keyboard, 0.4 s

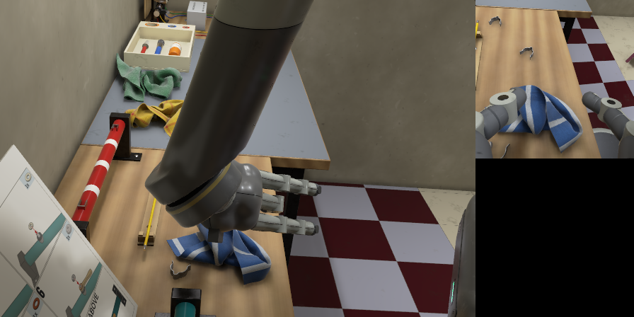R 39 467 698, 22 61 76, 98 -12 -19, 70, tips 0 -48 176, 30 119 162, 0 45 178, -30 119 162. Base. Camera 586, 4 48 87, 100 -9 0

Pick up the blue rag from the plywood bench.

> a4 f72 w10 x7 thumb 0 3 0 index 0 4 -4 middle 0 -3 -1 ring 0 4 -4
